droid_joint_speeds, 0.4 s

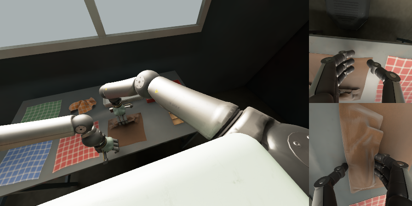R joints 84 -22 -139 42 -53 39 -15, 538 89 845, -18 1 -98, -98 0 18, 61, tips 0 -40 145, 23 39 146, 0 39 147, -23 39 147. L joints 78 43 -112 126 -70 -25 80, 340 186 866, 0 0 -100, 0 100 0, 30, tips 0 25 145, 23 -23 147, 0 -23 147, -23 -22 147. Torso joints 826. Base. Head -18 54. Camera 124 -20 1543, 56 -18 -81, -31 -95 0

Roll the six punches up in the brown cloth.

[0.10, -0.04, -0.29, 0.12, 0.37, 0.23, 0.32, 0.64, 0.000, 0.003, 0.001, 0.000, -0.004, 0.002, 0.000, -0.004, 0.002, 0.000, 0.000, 0.000, 0.01, 0.00, 0.00, 0.01, -0.01, 0.00, 0.01, 0.76, 0.000, 0.000, 0.000, 0.000, 0.000, 0.000, 0.000, 0.000, 0.000, 0.000, 0.000, 0.000, -0.003, 0.000, 0.000, 0.000, 0.00, 0.00]
